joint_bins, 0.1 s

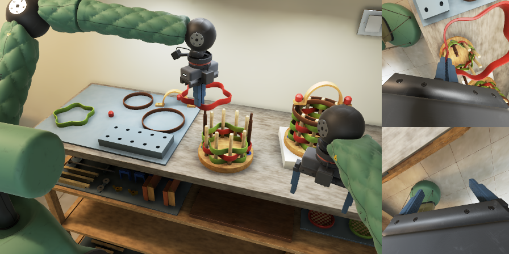R joints 116 83 -87 123 -71 112 -136, 525 -486 138, 0 0 -100, 0 -100 0, 110. L joints 135 19 -108 99 131 -84 144, 644 -79 226, 0 1 -100, 96 -29 0, 3. Torso joints 353. Camera -93 -517 718, 70 44 -57, 53 -85 -1

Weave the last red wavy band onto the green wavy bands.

128 128 128 128 128 128 128 255 128 120 129 122 132 129 133 1 128
